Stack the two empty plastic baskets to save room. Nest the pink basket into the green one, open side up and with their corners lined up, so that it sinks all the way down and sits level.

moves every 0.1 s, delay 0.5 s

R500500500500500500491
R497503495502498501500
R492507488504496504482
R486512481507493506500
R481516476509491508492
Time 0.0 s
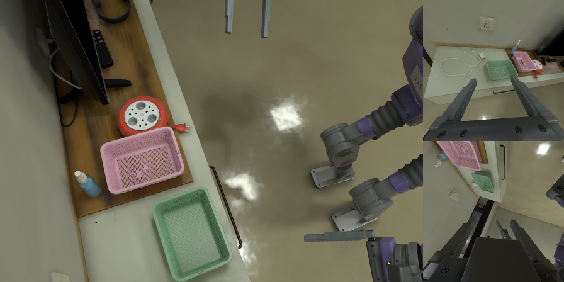C563 R525659395496549413595529512080e593562420 L550673269420559509486467593080e635557299

R479518472510490509500
R478520470511490510491
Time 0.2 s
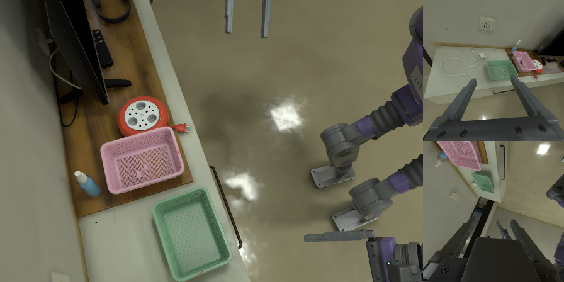C563 R524660394497550413595529513071e593562419 L550673270420559509486467593080e635557299

R477521470511489511500
R477521470511489511491
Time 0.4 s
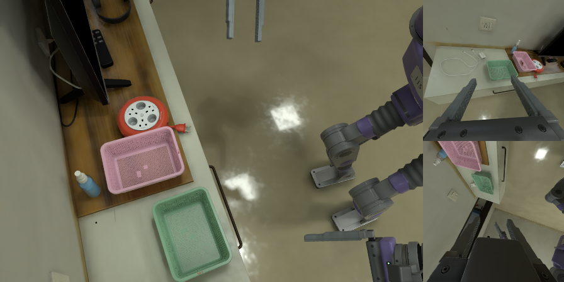C563 R522662391498553415593533519062e591563417 L550673269420559509486467593080e635557299

R477521471512489510500
R477521472512490510500
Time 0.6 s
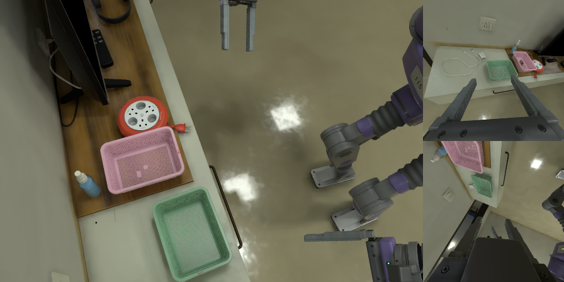C563 R517666385501559420588537528054e589564415 L550673269420559509486467593080e635557299

R477521472511490510500
R478521473511489511500
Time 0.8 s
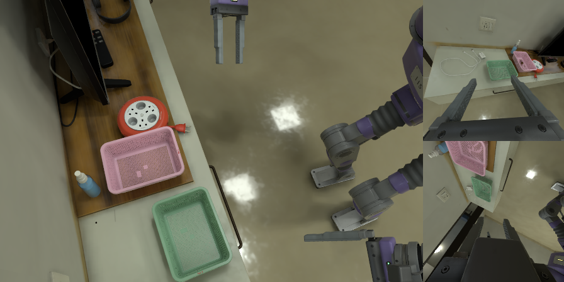C563 R512671378503566425583541539045e587566411 L550673269420559509486467593080e635557299

R478522474511489511500
R478522474511489510500
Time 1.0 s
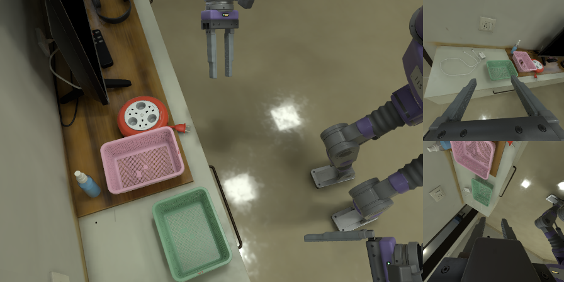C563 R507675372504572431576543549036e584569408 L550673269420559509486467593080e635557299

R478521475512489510500
R479521476512489511500
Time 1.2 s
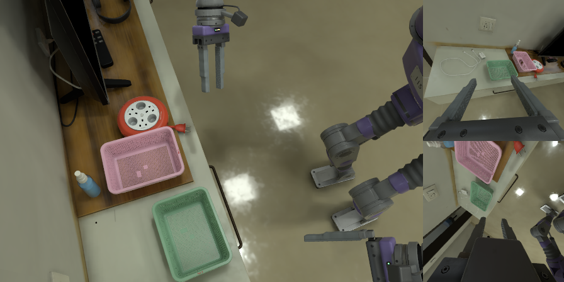C563 R502680366503578437569544558036e582572404 L550673269420559509486467593080e635557299

R480521477511490511500
R480521478511490510500
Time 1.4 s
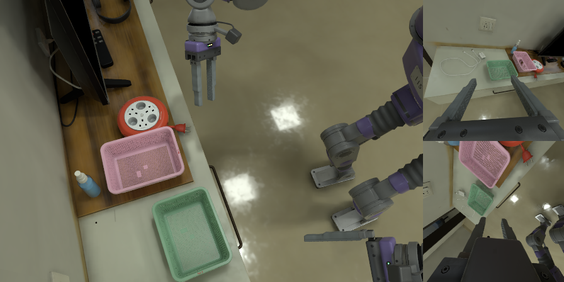C563 R498684360502583444560544567036e580575401 L550673269420559509486467593080e635557299

R480521479511489510500
R480520479511489511500
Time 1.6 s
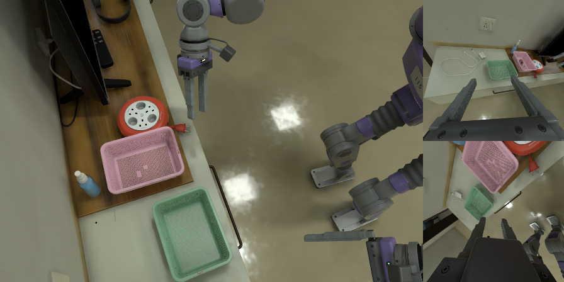C563 R493689355500587452551542576036e577579397 L550673269420559509486467593080e635557299

R482520481511489511500
R482519482512489510500
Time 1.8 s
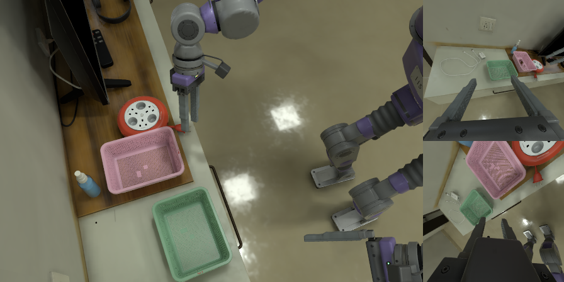C563 R489693350497591459541539582036e575582393 L550673269420559509486467593080e635557299

R483519484512489510500
R484518485511489511500
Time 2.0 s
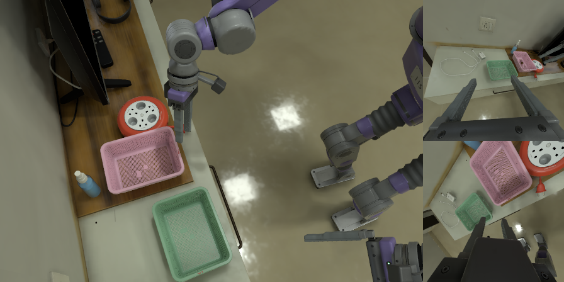C563 R484698345493594466531535588036e574587389 L550673269420559509486467593080e635557299

R484518486511489511500
R485517487511489510500
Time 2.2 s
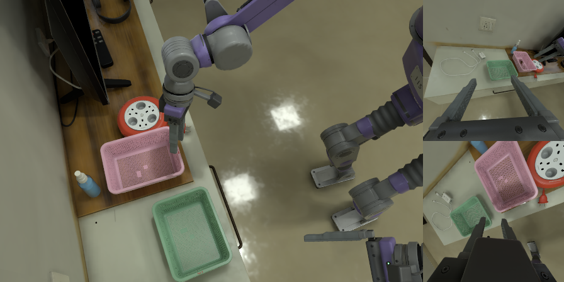C563 R481702341488595473521529593036e572591385 L550673269420559509486467593080e635557299

R486517489511489510500
R487516491511489511500
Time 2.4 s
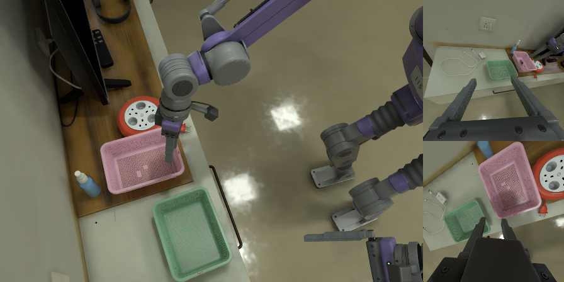C563 R477706338483597480512522597036e571596382 L550673269420559509486467593080e635557299

R488516492512489511500
R489515494512489510500
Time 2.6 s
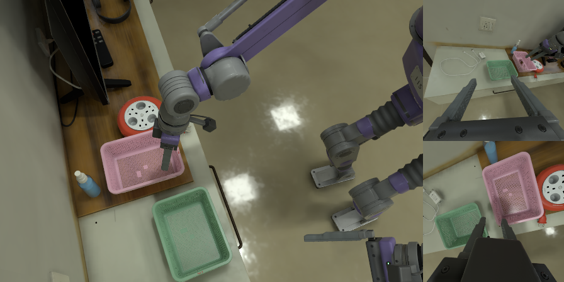C563 R473710335477596486502515599036e571601378 L550673269420559509486467593080e635557299

R491513496511490510500
R492511498510491509500
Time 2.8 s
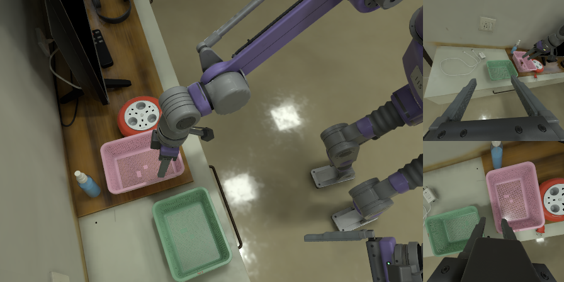C563 R470714332471595492493506600036e570605375 L550673269420559509486467593080e635557299

R494509499508492508500
R496507500506493506500
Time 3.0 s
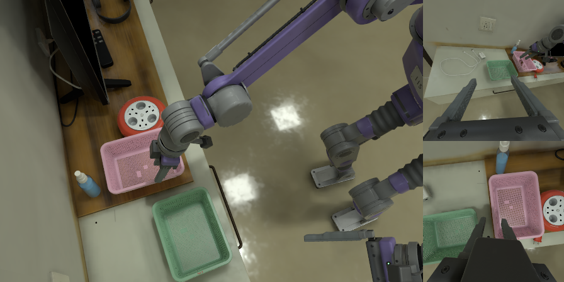C563 R468717330464593497485497599036e570610373 L550673269420559509486467593080e635557299

R498505500504496504500
R499502500
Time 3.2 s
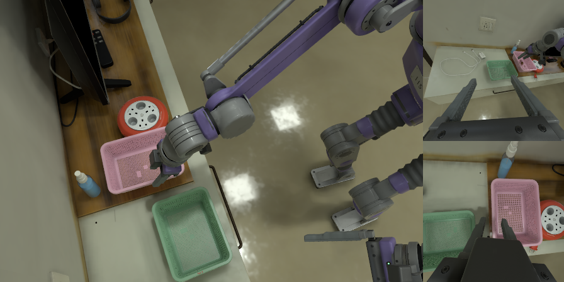C563 R466720330457590502478488597036e571613371 L550673269420559509486467593080e635557299

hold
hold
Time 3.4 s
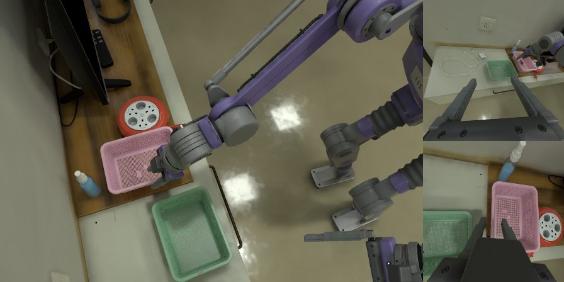C563 R464722329452587505473480594036e571615369 L550673269420559509486467593080e635557299

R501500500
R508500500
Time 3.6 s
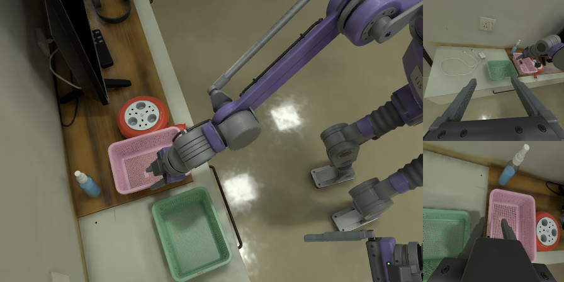C563 R464723329449586505470476592036e571616369 L550673269420559509486467593080e635557299

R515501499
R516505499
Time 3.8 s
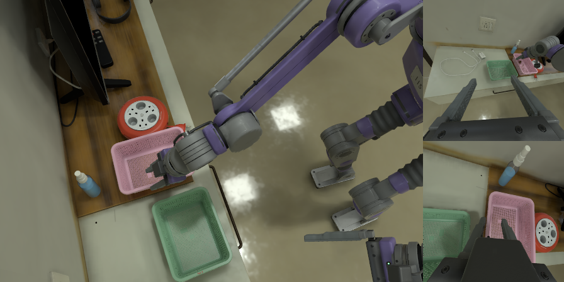C563 R464723329448585506470476592036e571616369 L550673269420559509486467593080e635557299

R511510500
R502515501
R495518501500500500495
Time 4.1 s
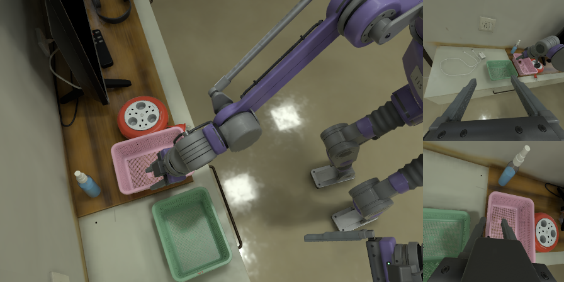C563 R464723329448586506470476592036e571615369 L550673269420559509486467593080e635557299

R493516501
R494512500
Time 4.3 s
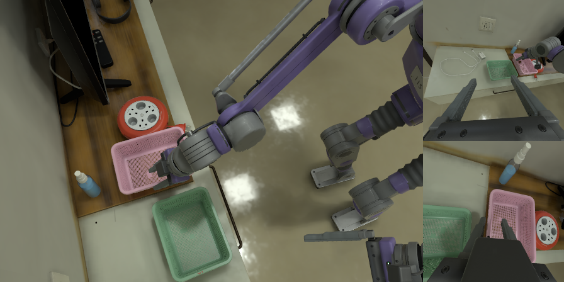C563 R468724329448585506470476592036e572613368 L550673269420559509486467593080e635557299

R497507500500499500495
hold
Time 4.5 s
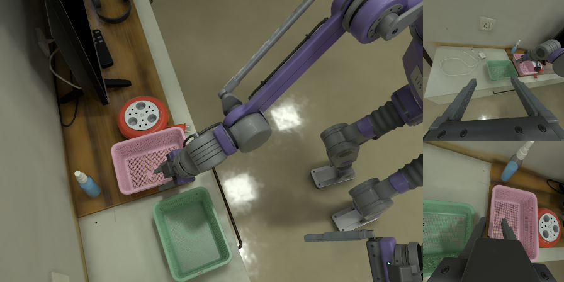C563 R470726329448585506470476592036e572615368 L550673269420559509486467593080e635557299

hold
R500500500500500500495
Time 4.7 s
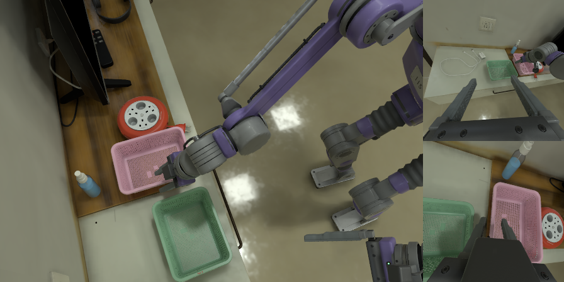C563 R468730329448585506470476592031e571619368 L550673269420559509486467593080e635557299

hold
R500500500500500500495
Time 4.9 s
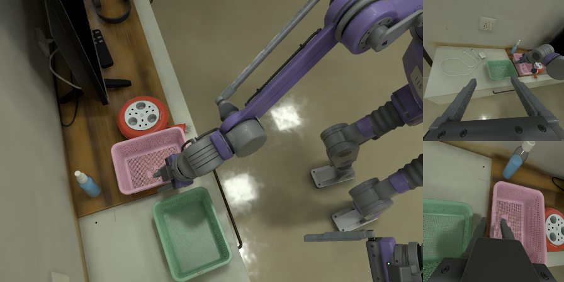C563 R467732329448585506470476592031e571621368 L550673269420559509486467593080e635557299

hold
R500500500500501500495
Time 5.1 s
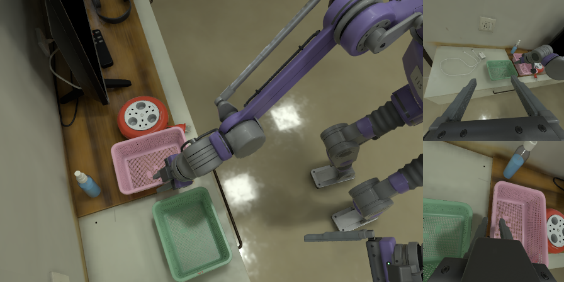C563 R467732329448585505469476592026e571621368 L550673269420559509486467593080e635557299

hold
R500500500500500499497
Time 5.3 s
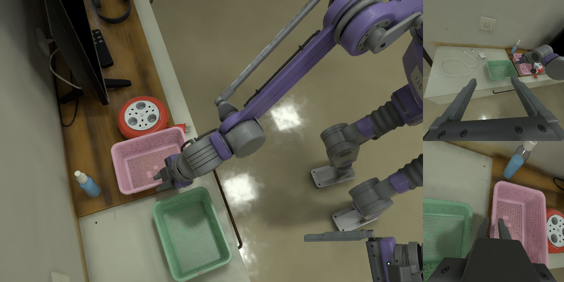C563 R467732329448585505469476592021e571621368 L550673269420559509486467593080e635557299

hold
hold
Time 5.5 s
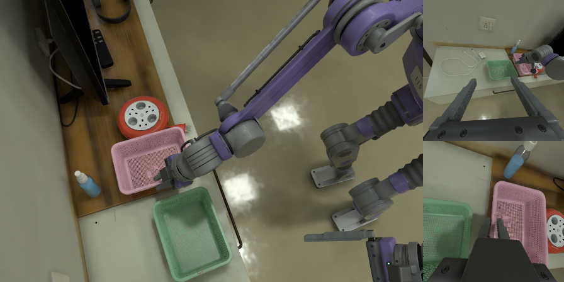C563 R467732329448585505469476592016e571621368 L550673269420559509486467593080e635557299

hold
R500488500500500500497
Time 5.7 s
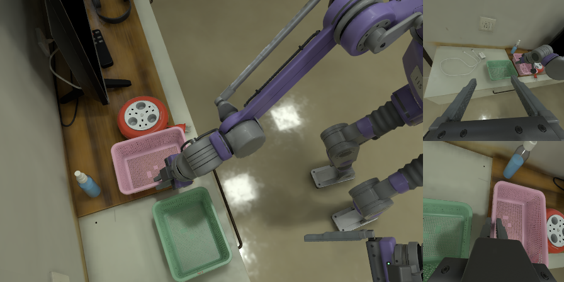C563 R467732329448585506470476592011e571621368 L550673269420559509486467593080e635557299

R500475500
R504465497500496500500
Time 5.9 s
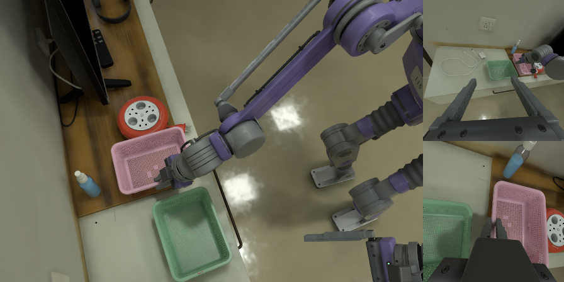C563 R467732329449586506470476592009e571621368 L550673269420559509486467593080e635557299

R509462493500492500500
R515468489501488500500
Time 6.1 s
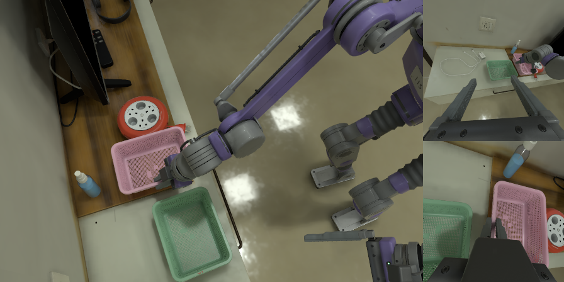C563 R467732329449586506470476592009e571621368 L550673269420559509486467593080e635557299

R520478486501484500500
R522487485500481500500
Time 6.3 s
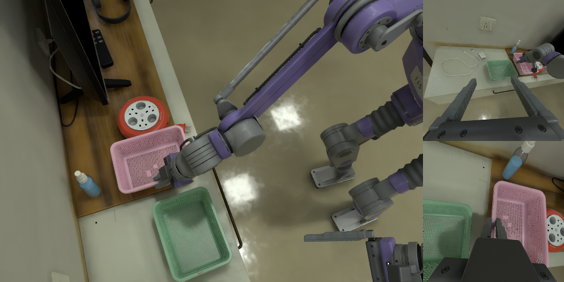C563 R467727329449586505470476592009e571617368 L549673269420559509486467593080e635557299

R521492485500481500500
R520495486500481500500
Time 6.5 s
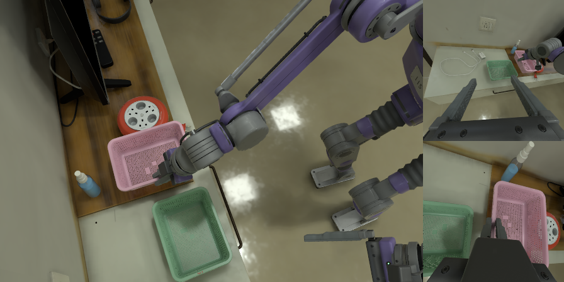C563 R469719328449586502465476590009e573609369 L550673269420559509486467593080e635557299

R521498487500481500500
R521499488500482500500
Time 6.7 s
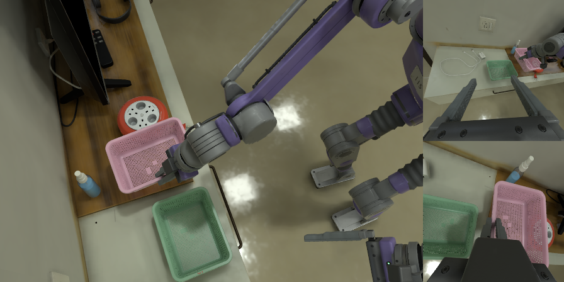C563 R473714325449586497454475586009e575602369 L550673269420559509486467593080e635557299

R520500488500482500500
R519500488500481500500
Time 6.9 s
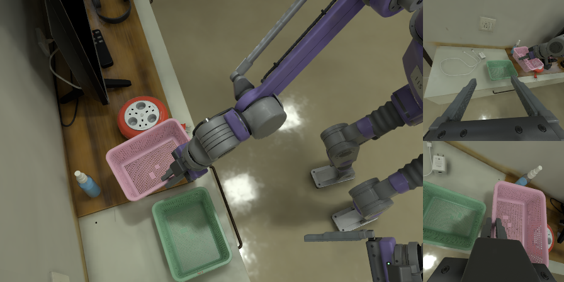C563 R477713322450586490443476578009e576597370 L550673269420559509486467593080e635557299

R518500488500481500500
R517500489500481500500
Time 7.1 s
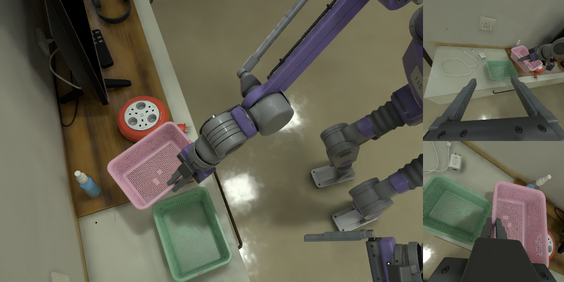C563 R482712319451586483432476569009e577594371 L550673269420559509486467593080e635557299

R517500490500481500500
R517500491500481500500
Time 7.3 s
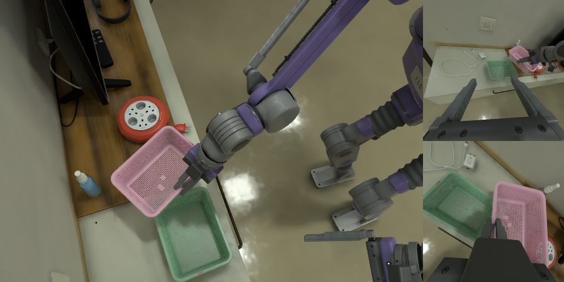C563 R486712317454586477424475560009e578593371 L550673269420559509486467593080e635557299

R516500491500481500500
R515500491500481499500
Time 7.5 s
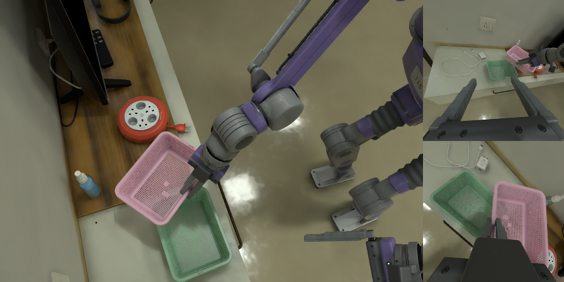C563 R490712314458586470416475549009e578591371 L550673269420559509486467593080e635557299

R514500491500482499500
R513500492500482500500
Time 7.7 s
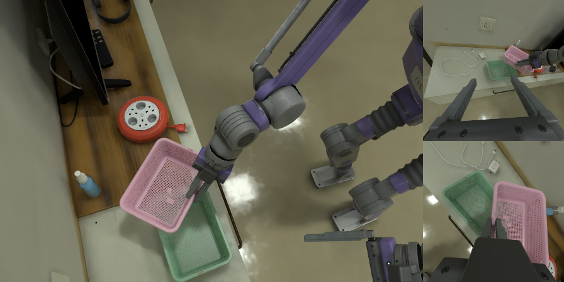C563 R494712312462586465410475536009e578591372 L550673269420559509486467593080e635557299

R513501492500481500500
R512501491500481500500
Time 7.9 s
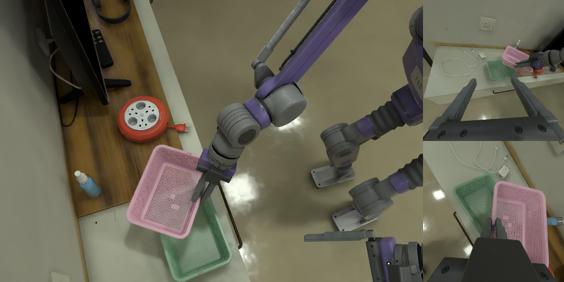C563 R497712310467586460406475523009e578590372 L550673269420559509486467593080e635557299

R511501491500481500500
R510502492500483500500
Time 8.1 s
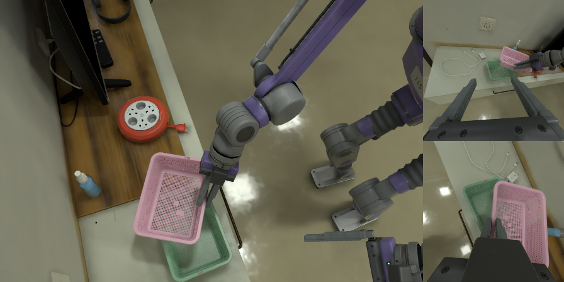C563 R500712308474586456403476511009e578590373 L550673269420559509486467593080e635557299

R508504493500485500500
R506506495500488500500
